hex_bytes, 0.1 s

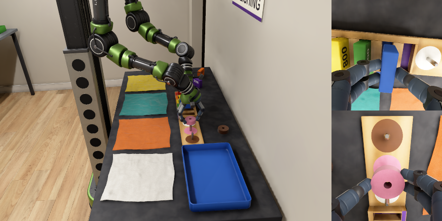R 83 660 1045, 1 100 0, -99 1 -13, 42, tips 0 -29 145, 12 29 146, -12 30 147. L 75 645 1212, -1 100 0, 3 1 -100, 17, tips 0 19 145, 12 -15 146, -12 -15 146. Base. Camera 737, -2 50 86, 100 5 0

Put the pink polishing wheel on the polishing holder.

800800800800800800C9E800800800800800800800800800800800800800800800FB1800800800800800800800800800800800800
